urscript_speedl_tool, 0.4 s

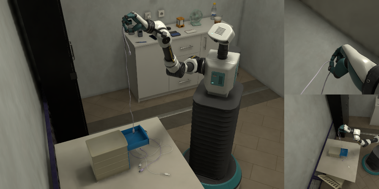R -120 489 1269, -87 19 -46, -16 -98 -10, 0, tips 18 41 106, 19 54 108, 7 44 67, -10 42 60, -21 40 54. Camera 1415, -3 57 82, 100 5 0

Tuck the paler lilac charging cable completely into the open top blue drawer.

speedl(in_tool([0.021, -0.079, 0.012, 0.10, -0.05, 0.02]), a=5)
rq_move(255)
set_thumb([0.000, 0.000, 0.000])
set_index([0.000, 0.000, 0.000])
set_middle([0.000, 0.000, 0.000])
set_ring([0.000, 0.000, 0.000])
set_little([0.000, 0.000, 0.000])
